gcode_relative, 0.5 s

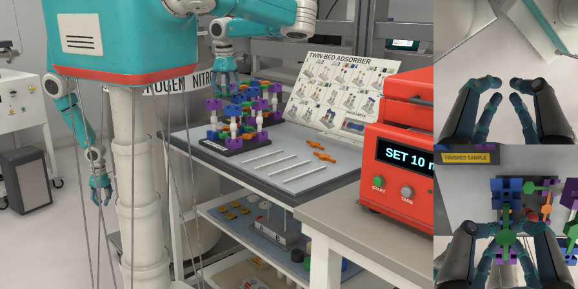R 339 -108 1042, 3 0 -100, -86 -51 -3, 24, tips 0 -19 121, 19 0 122, 0 19 121, -19 0 122. L 82 341 592, 0 0 -100, 0 -100 0, 20, tips 0 17 123, 17 0 123, 0 -17 123, -17 0 123. Base. Camera -755 -1005 1361, 71 62 -34, 64 -76 -4

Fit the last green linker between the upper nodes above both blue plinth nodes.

T1 G91 G1 X0.0 Y-0.2 Z-7.3 A0.0 B0.0 C0.0 S9.5
T1 M100 (index) -1.0 0.0 -1.0
